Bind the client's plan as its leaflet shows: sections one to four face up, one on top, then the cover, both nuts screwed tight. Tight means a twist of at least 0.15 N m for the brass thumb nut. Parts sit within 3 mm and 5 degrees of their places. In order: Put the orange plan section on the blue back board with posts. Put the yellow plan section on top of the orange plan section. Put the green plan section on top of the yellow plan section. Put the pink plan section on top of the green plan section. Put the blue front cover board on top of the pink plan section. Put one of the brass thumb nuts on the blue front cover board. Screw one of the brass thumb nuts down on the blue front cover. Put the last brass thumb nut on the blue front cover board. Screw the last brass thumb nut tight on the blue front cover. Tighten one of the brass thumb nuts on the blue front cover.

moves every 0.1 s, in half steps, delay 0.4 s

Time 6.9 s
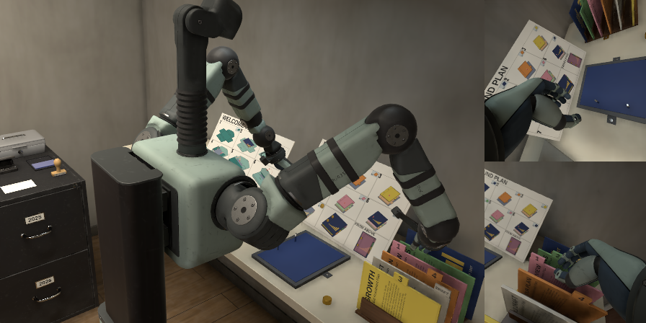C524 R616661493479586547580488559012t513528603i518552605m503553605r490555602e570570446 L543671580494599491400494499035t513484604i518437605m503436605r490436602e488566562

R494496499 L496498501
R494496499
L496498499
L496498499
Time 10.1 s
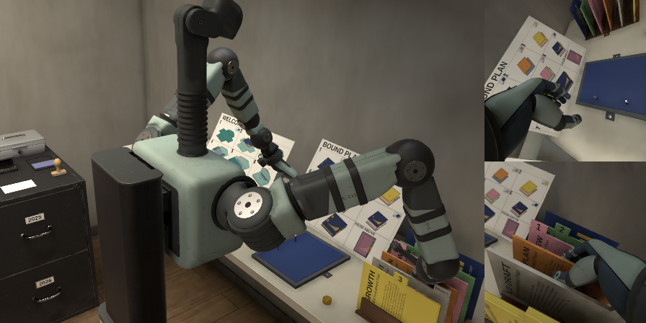C524 R617681489479586547580488559010t513527604i518549606m503551605r490550602e580586444 L541673582494599491400494497035t513484604i518437605m503436605r490436602e488567564

Rt500508498i500494498m500498499r500495500
Rt502520492i499490495m500497497r500497499
Rt504530485i498485492m500495496r501495498
Rt504533483i498484492m500494497r501494497
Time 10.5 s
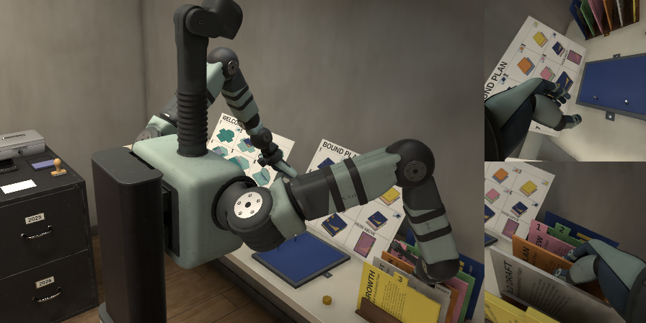C524 R617681489479586547580488559003t513529605i518544606m503545605r489545603e580586444 L541673582494599491400494497035t513484604i518437605m503436605r490436602e488567564

Rt504533483i498482491m501493497
R498496500
Rt504531484
hold
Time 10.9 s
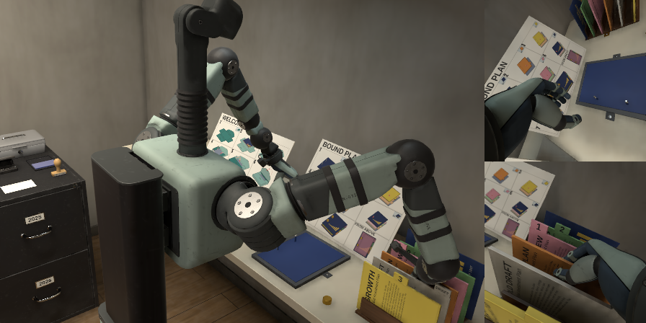C524 R617681489479586546580488559000t513531605i518543606m503544604r489544603e580586444 L541673582494599491400494497035t513484604i518437605m503436605r490436602e488567564

R496496499
R496482499
R496462499
R496432499
R496402499500502500500e457432506
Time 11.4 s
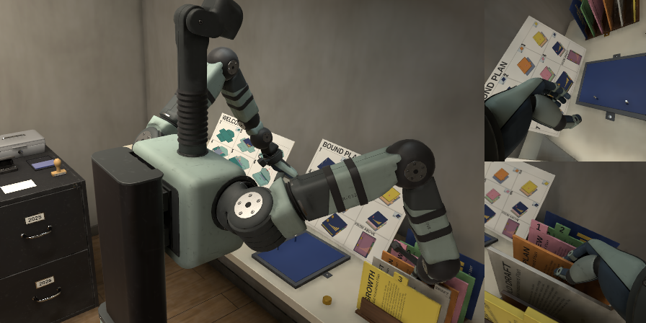C524 R617681489479586546580488559000t513531605i517543606m504544604r489543603e580586444 L541673582494599491400494497035t513484604i518437605m503436605r490436602e488567563

R496384499r502493496
R496382501
R498382502i499480490m500495497r501496498
R498384500500500502500m500495498r500498499
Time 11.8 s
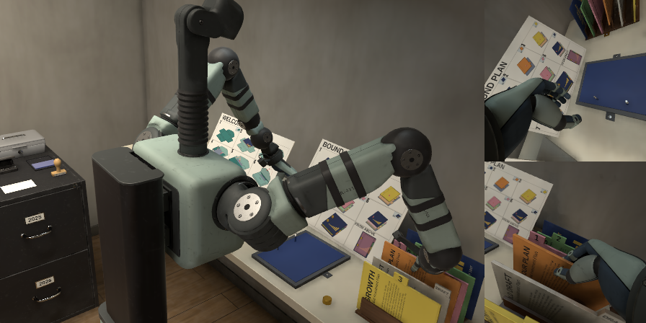C524 R617668489479586547580488559000t513532605i517543606m504544604r489544603e574575444 L541673582494599491400494497035t513484604i518437605m503436605r490436602e488567563

R488392511500506512500
R472410526502516527500
R458436541505526539500
R451464548506530545500
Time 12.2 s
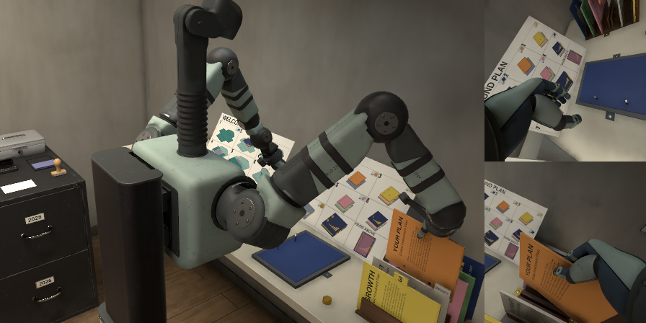C524 R617644489479586547580488558000t514532605i517544606m504543604r490541601e561561444 L541673582494599491400494497035t513484604i518437605m503436605r490436602e488567563

R447482549508532547500
R449490550507532549500
R447498549505532549500e485492524
R447508547505530549500e491496525
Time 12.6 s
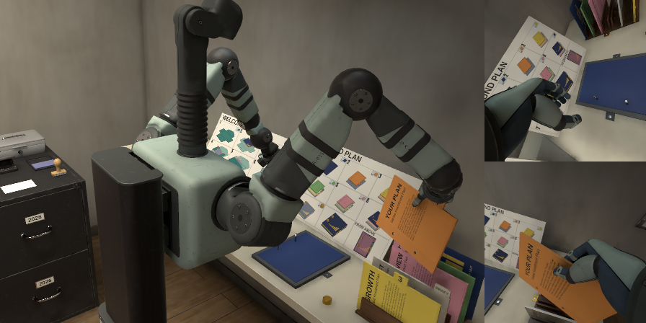C524 R610630497467577554589507544000t514532605i517544606m504543604r490541602e550553446 L541673582494599491400494497035t513484604i518437605m503436605r490436602e488567563

R445530547507532549500
R447562547507532549500t502531484
R447584547505530549500
R447594547506530547500
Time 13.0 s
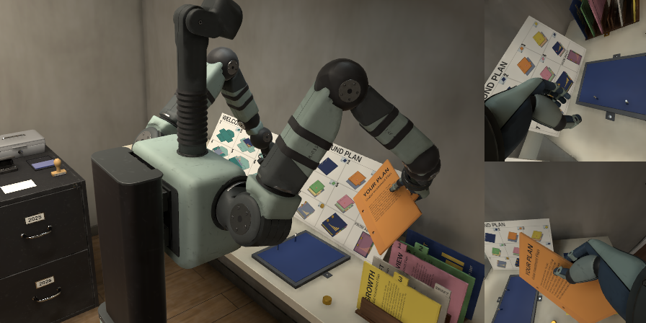C524 R599629508456560567589538525000t514532605i517544606m504543604r490541602e545551450 L541673582494599491400494497035t513484604i518437605m503436605r490436602e488567564

R445598547505532549500
R443596547507532549500
R443596547507532549500
R443596549506532547500
